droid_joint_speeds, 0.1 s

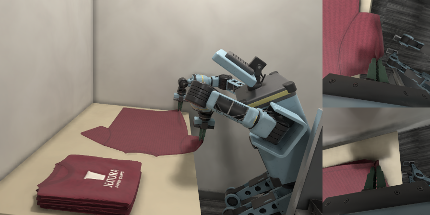R joints 132 63 -106 80 -85 83 -83, 557 -479 46, 0 -1 -100, -99 -16 0, 4. L joints 142 8 -110 117 -79 67 22, 359 -12 47, 1 0 -100, -99 -16 -1, 3. Torso joints 334. Base. Camera 349 1254 617, 19 -93 -31, -97 -23 9

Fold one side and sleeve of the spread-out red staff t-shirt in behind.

[-0.02, -0.04, 0.00, -0.06, 0.01, 0.00, -0.02, 0.95, -0.02, 0.01, -0.01, -0.03, 0.00, 0.00, -0.04, 0.99, 0.000, 0.000, 0.000, 0.00]
